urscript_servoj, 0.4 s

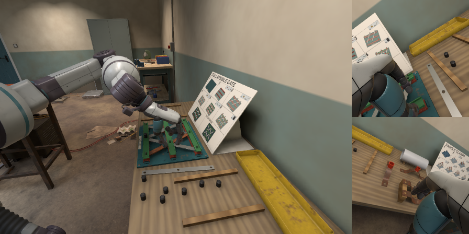R joints 139 58 -76 130 75 -93 71, 629 -172 171, 0 0 -100, 100 0 0, 119, tips 21 -14 152, 30 130 154, 6 130 155. L joints -19 117 60 125 61 -75 84, 715 299 73, 8 2 -100, -94 -33 -9, 14, tips 21 -34 153, 23 -82 155, 8 -54 93. Torso joints 269. Camera 826 -196 424, -16 89 -43, 99 17 -2
servoj([2.4215, 1.0090, -1.3273, 2.2757, 1.3151, -1.6171, 1.2336]) # right
rq_move(0) # right
set_thumb([0.021, -0.014, 0.152]) # right
set_index([0.030, 0.130, 0.154]) # right
set_middle([0.006, 0.130, 0.155]) # right
servoj([-0.3291, 2.0346, 1.0483, 2.1810, 1.0633, -1.3078, 1.4737]) # left
rq_move(225) # left
set_thumb([0.021, -0.034, 0.153]) # left
set_index([0.023, -0.082, 0.155]) # left
set_middle([0.008, -0.054, 0.093]) # left
set_torso([0.269])

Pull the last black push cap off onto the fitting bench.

servoj([2.4231, 1.0078, -1.3274, 2.2749, 1.3152, -1.6195, 1.2329]) # right
servoj([-0.2272, 1.7297, 1.0339, 2.3819, 1.0631, -1.4048, 1.3258]) # left
set_index([0.023, -0.082, 0.154]) # left
